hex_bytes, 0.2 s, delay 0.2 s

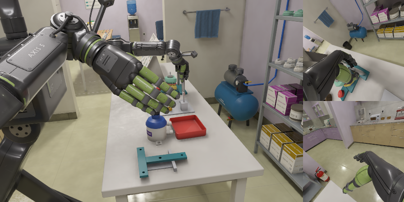R 7 168 444, 70 66 28, 36 0 -93, 96, tips 15 -12 123, 21 106 124, 4 106 125, -13 107 122, -28 104 102. L 151 407 1185, 1 100 6, -46 6 -88, 22, tips 15 -28 124, 24 -65 125, 7 -65 126, -10 -40 66, -21 -39 59. Base. Camera 497, -2 41 91, 100 6 0

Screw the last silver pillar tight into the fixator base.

800800800800800800000800800800800800800800800800800800800800800800800800800800800800DC97FF83A80380182E8017F3839802800800800800800800800800800
